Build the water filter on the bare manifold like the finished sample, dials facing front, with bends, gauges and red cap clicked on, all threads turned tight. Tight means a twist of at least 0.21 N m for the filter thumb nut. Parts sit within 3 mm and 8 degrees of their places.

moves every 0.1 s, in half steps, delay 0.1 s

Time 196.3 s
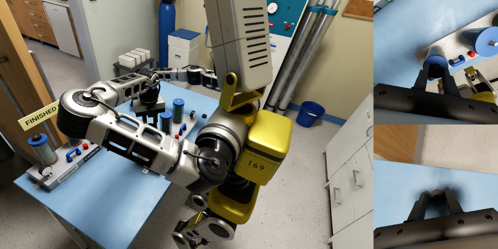C541 R431676487463593505512500599040e520610466 L474634393500600500592500538028e451566326

hold
hold
hold
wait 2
R501500502500500500461
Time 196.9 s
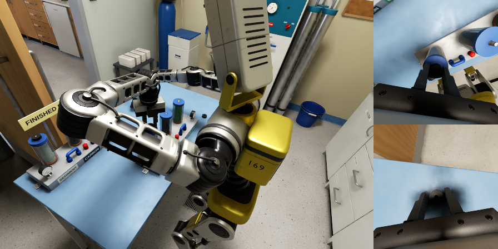C541 R431677487463593505512500599040e520611466 L474634393500600500592500538028e451566326

hold
R500500500
hold
R499490498
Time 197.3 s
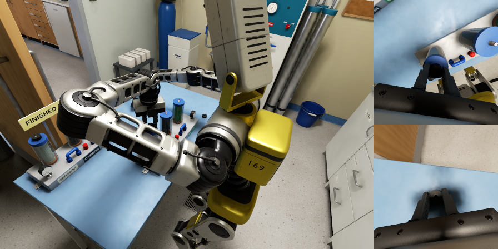C541 R431677487463593505512500599028e520611466 L474634393500600500592500538028e451566326

R499474498500496500500
R509450495500482500500
R523424485500464500500
R540412473500450500500
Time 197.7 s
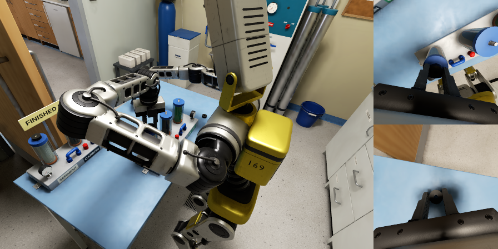C541 R434667486462593500498499600028e524606471 L474634393500600500592500538028e451566326

R555414463497444499500
R567422456497442499500
R577430453500442500500
R582436450499442498500
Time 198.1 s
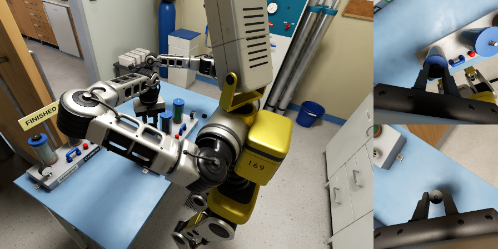C541 R447649476465592484457499590028e539599480 L474634393500600500592500538028e451566326

R585442448499442498500
R587446447499442498500
R589450446499442498500
R591454445499442498500e548480512
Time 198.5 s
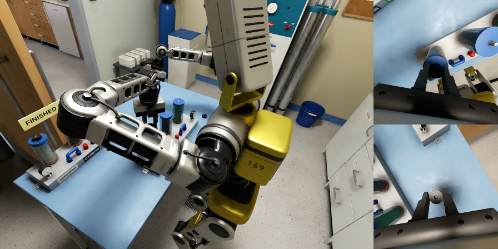C541 R466637465475593472423499564028e551596485 L474634393500600500592500538028e451566326

R593458446499442498500
R597462444499442498500
R597466444497442499500
R594476448499444498500
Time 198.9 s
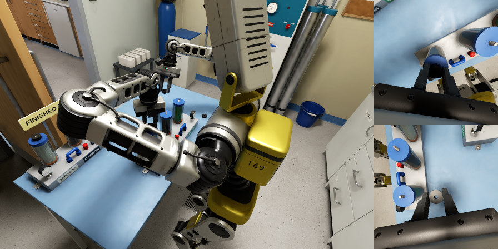C541 R487629453489593464403499525028e562593487 L474634393500600500592500538028e451566326

R586488452499450498500
R565502464498462497500
R537516480498476497500
R514518492499488498500
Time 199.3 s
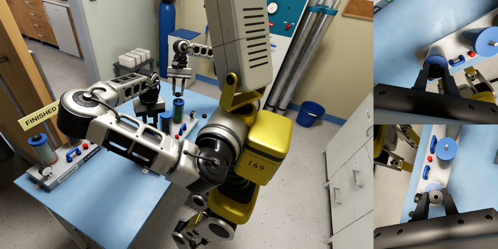C541 R501629445501593463400500497028e567594488 L474634393500600500592500538028e451566326

hold
hold
hold
R499504498
R499508498
